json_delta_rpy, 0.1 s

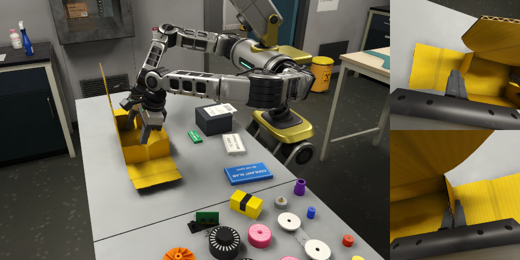R 563 -118 25, 45 0 -89, 0 -100 0, 2. L 546 162 120, 28 -13 -95, 0 -99 14, 0. Base. Camera 659 970 623, -28 -81 -51, -94 34 -2

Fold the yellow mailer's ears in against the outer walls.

{"right": {"grip": 0.00}, "left": {"position": {"x": 0.1, "y": 20.1, "z": -7.6}, "rotation": {"roll": -2.0, "pitch": 0.0, "yaw": -0.1}}}
